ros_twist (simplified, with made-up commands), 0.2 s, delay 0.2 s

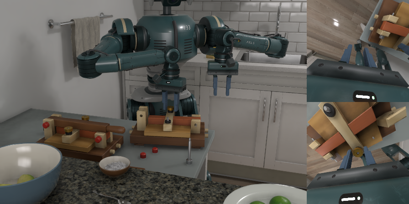R 343 -86 107, 0 0 -100, -68 -73 0, 35. L 399 100 168, 0 0 -100, -37 -93 0, 35. Base. Camera 1537 -494 543, -91 26 -31, 27 96 -1

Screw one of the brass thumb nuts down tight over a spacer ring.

right_twist: {linear: {x: 0.000, y: 0.000, z: 0.000}, angular: {x: 0.00, y: 0.00, z: 2.13}}
right_gripper: {position: 0.035}
left_twist: {linear: {x: 0.000, y: 0.000, z: 0.000}, angular: {x: 0.00, y: 0.00, z: 0.00}}
left_gripper: {position: 0.035}
cmd_vel: {linear: {x: 0.000, y: 0.000}, angular: {z: 0.00}}
